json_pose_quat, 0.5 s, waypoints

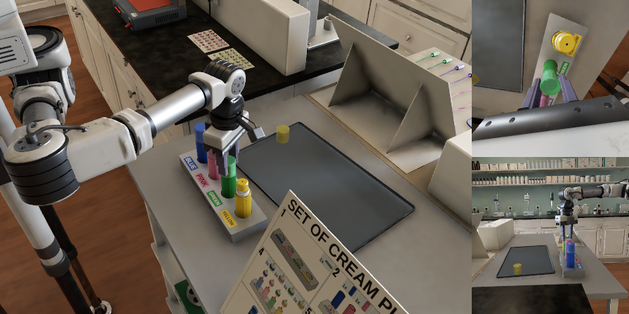R 540 -255 987, -1 0 -100, -86 -50 0, 35. Base. Camera 226 -892 1654, 34 66 -67, 87 -49 -3
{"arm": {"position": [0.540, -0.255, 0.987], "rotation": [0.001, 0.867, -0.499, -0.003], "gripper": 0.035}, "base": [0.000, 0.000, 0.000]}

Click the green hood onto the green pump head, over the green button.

{"arm": {"position": [0.540, -0.255, 0.986], "gripper": 0.049}}
